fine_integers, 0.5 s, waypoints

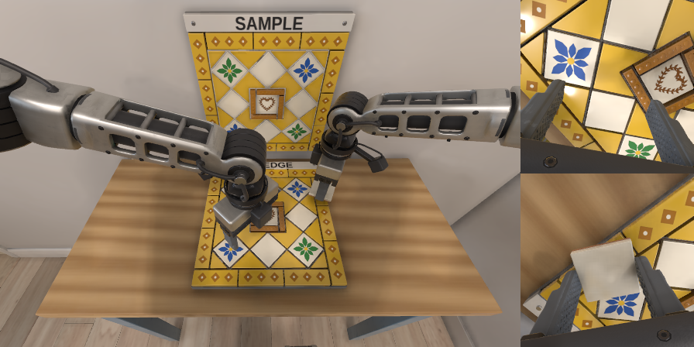R 458 -166 62, 0 0 -100, -90 43 0, 54. L 340 15 76, 0 0 -100, 70 -72 1, 80. Base. Head -1 49. Camera 118 -2 503, 66 -1 -75, -2 -100 0
45800,-16568,6209,16693,-26588,20,5383,34047,1513,7582,29064,11789,10,7983,0,0,0,-223,8533

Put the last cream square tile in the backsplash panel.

47294,-8136,6138,13743,-28227,-57,4386,36737,15586,9166,29110,11807,-4,7983,-15,1,0,-220,8522
